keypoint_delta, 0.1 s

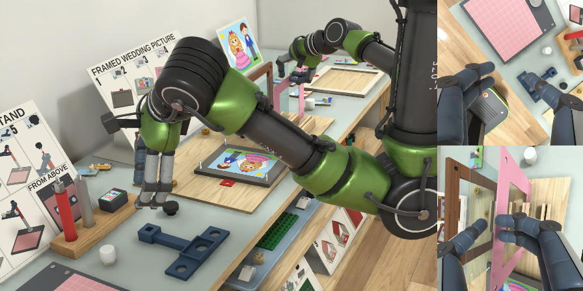R 177 521 1463, -18 82 54, 87 39 -30, 14, tips 0 -41 145, 12 -9 132, -12 -9 132. L -146 412 718, -34 94 6, -30 -17 94, 42, tips 0 30 146, 12 -29 147, -12 -29 147. Base. Camera 684, -3 44 90, 100 8 0

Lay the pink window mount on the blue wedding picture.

R498510501495498502503502499t500500500i500500500m500500500 L500500500499499504501501495t500501500i500499500m500499500 B500500500
